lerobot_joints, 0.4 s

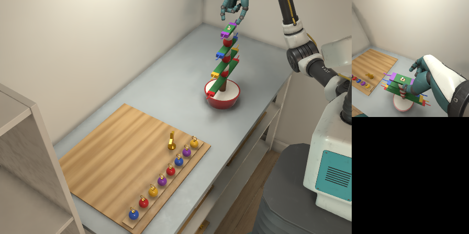R joints 71 47 89 76 -109 27, 544 -384 388, -1 54 -84, 100 7 3, 27, tips 15 18 124, 15 75 125, 7 44 74, -10 40 66, -21 39 59. Torso joints 247. Base. Camera 71 757 1074, 38 -60 -70, -85 -53 0
{"j1.pos": 70.7, "j2.pos": 46.8, "j3.pos": 88.7, "j4.pos": 76.2, "j5.pos": -108.9, "j6.pos": 26.5, "grip.pos": 28, "thumb_x.pos": 15.3, "thumb_y.pos": 17.6, "thumb_z.pos": 124.5, "index_x.pos": 15.0, "index_y.pos": 75.4, "index_z.pos": 125.0, "middle_x.pos": 6.6, "middle_y.pos": 43.7, "middle_z.pos": 73.9, "ring_x.pos": -10.2, "ring_y.pos": 40.0, "ring_z.pos": 66.1, "little_x.pos": -21.2, "little_y.pos": 39.5, "little_z.pos": 59.4, "t1.pos": 247.4, "forward.pos": 0.0, "left.pos": 0.0, "turn_left.pos": 0.0}

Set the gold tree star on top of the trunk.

{"j1.pos": 75.5, "j2.pos": 34.6, "j3.pos": 87.8, "j4.pos": 67.4, "j5.pos": -112.4, "j6.pos": 25.0, "grip.pos": 28, "thumb_x.pos": 15.4, "thumb_y.pos": 17.3, "thumb_z.pos": 124.4, "index_x.pos": 14.9, "index_y.pos": 75.3, "index_z.pos": 125.0, "middle_x.pos": 6.6, "middle_y.pos": 43.7, "middle_z.pos": 74.1, "ring_x.pos": -10.2, "ring_y.pos": 39.9, "ring_z.pos": 66.1, "little_x.pos": -21.5, "little_y.pos": 39.4, "little_z.pos": 58.9, "t1.pos": 247.4, "forward.pos": -0.1, "left.pos": 0.0, "turn_left.pos": 0.0}
